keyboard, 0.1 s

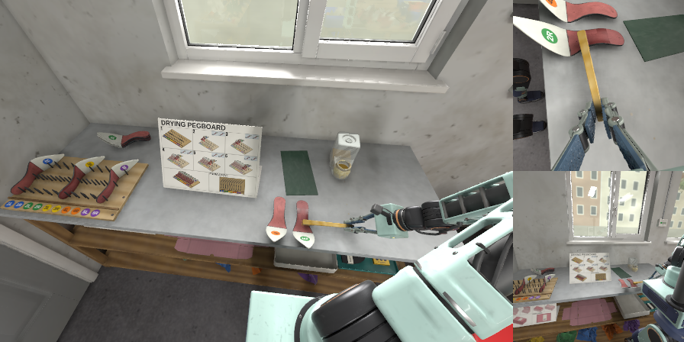R 347 716 358, -44 84 32, 10 -31 95, 13. Base. Head 6 49. Camera 756, 0 75 66, 100 0 0

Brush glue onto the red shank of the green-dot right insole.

> d12 s1 x4
